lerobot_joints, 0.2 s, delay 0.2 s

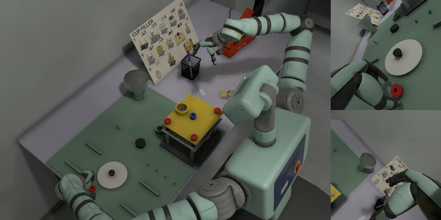R joints 150 93 -105 123 -111 89 -147, 475 -238 1096, 0 0 -100, 100 0 0, 81, tips 13 -10 103, 18 89 104, 3 90 105. L joints 68 80 -65 75 145 -63 -47, 578 381 798, -1 0 -100, -50 87 0, 27, tips 13 -12 104, 13 -66 105, 5 -37 62. Torso joints 151. Base. Camera -29 643 1993, 40 -49 -78, -78 -62 -1
{"right_j1.pos": 150.1, "right_j2.pos": 92.5, "right_j3.pos": -104.8, "right_j4.pos": 123.0, "right_j5.pos": -111.4, "right_j6.pos": 89.1, "right_j7.pos": -146.5, "right_grip.pos": 100, "right_thumb_x.pos": 12.6, "right_thumb_y.pos": -10.3, "right_thumb_z.pos": 103.3, "right_index_x.pos": 17.8, "right_index_y.pos": 89.0, "right_index_z.pos": 104.3, "right_middle_x.pos": 3.4, "right_middle_y.pos": 89.6, "right_middle_z.pos": 105.3, "left_j1.pos": 68.0, "left_j2.pos": 79.8, "left_j3.pos": -65.5, "left_j4.pos": 75.3, "left_j5.pos": 144.7, "left_j6.pos": -63.3, "left_j7.pos": -47.3, "left_grip.pos": 33, "left_thumb_x.pos": 12.7, "left_thumb_y.pos": -12.0, "left_thumb_z.pos": 104.5, "left_index_x.pos": 12.9, "left_index_y.pos": -66.2, "left_index_z.pos": 105.2, "left_middle_x.pos": 4.8, "left_middle_y.pos": -36.5, "left_middle_z.pos": 62.2, "t1.pos": 151.5, "forward.pos": 0.0, "left.pos": 0.0, "turn_left.pos": 0.0}

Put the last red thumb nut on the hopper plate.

{"right_j1.pos": 150.2, "right_j2.pos": 92.6, "right_j3.pos": -104.7, "right_j4.pos": 123.0, "right_j5.pos": -111.4, "right_j6.pos": 89.2, "right_j7.pos": -146.6, "right_grip.pos": 100, "right_thumb_x.pos": 12.6, "right_thumb_y.pos": -10.3, "right_thumb_z.pos": 103.3, "right_index_x.pos": 17.8, "right_index_y.pos": 89.0, "right_index_z.pos": 104.3, "right_middle_x.pos": 3.4, "right_middle_y.pos": 89.6, "right_middle_z.pos": 105.3, "left_j1.pos": 67.6, "left_j2.pos": 79.4, "left_j3.pos": -64.4, "left_j4.pos": 75.2, "left_j5.pos": 144.0, "left_j6.pos": -63.7, "left_j7.pos": -46.7, "left_grip.pos": 33, "left_thumb_x.pos": 12.7, "left_thumb_y.pos": -12.3, "left_thumb_z.pos": 104.5, "left_index_x.pos": 12.8, "left_index_y.pos": -66.4, "left_index_z.pos": 105.2, "left_middle_x.pos": 4.7, "left_middle_y.pos": -36.5, "left_middle_z.pos": 62.3, "t1.pos": 151.1, "forward.pos": 0.0, "left.pos": 0.0, "turn_left.pos": 0.0}
